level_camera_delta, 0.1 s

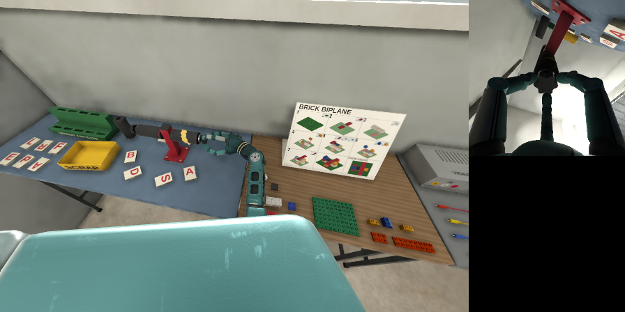R -121 507 487, -98 0 20, -20 -6 -98, 39, tips 0 -28 152, 24 14 152, -24 14 151. Base. Head 86 52. Camera 653, 0 79 62, 100 0 0

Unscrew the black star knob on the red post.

R500499500460499508513t500492500i505504501m495504501 B500500500 E500500
